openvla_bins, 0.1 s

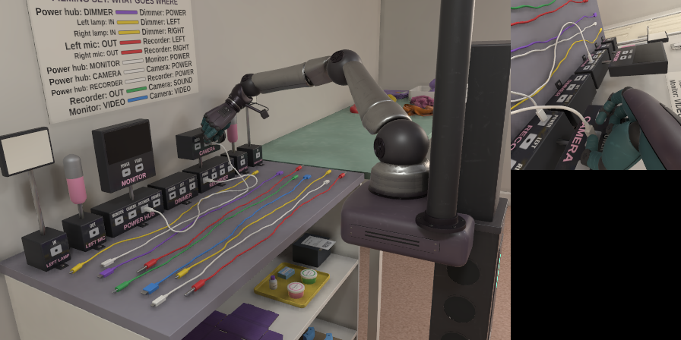R -154 -94 1488, -48 71 52, -47 29 -83, 9, tips 20 30 106, 18 64 108, 6 44 68, -10 41 60, -22 40 54. Base. Camera 519, -5 -95 -30

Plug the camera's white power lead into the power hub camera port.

137 126 115 126 131 129 25 128 128 128 128 128 128 128 128 129 128 127 129 128 128 130 128 128 128
